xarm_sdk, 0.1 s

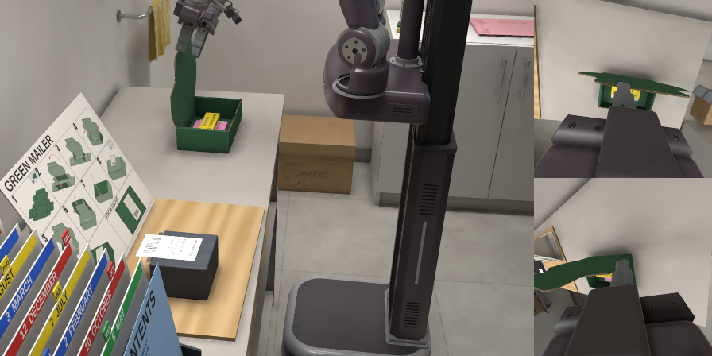R 541 -180 172, 25 48 -84, 1 -87 -50, 0. L 526 50 267, 33 0 -94, 0 -100 0, 0. Base. Camera 98 1845 881, 10 -87 -48, -99 -12 2
right.set_servo_cartesian([541.3, -179.8, 172.4, -149.2, -12.9, -7.2])
right.set_gripper_position(0)
left.set_servo_cartesian([526.4, 49.6, 266.5, 180.0, -19.3, -0.1])
left.set_gripper_position(0)
base.move(0.0, 0.0, 0.0)

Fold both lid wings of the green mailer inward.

right.set_servo_cartesian([541.4, -179.9, 172.3, -149.1, -12.8, -7.2])
left.set_servo_cartesian([505.9, 49.3, 256.9, 180.0, -19.3, 0.0])
left.set_gripper_position(1)
base.move(0.0, 0.1, 0.0)
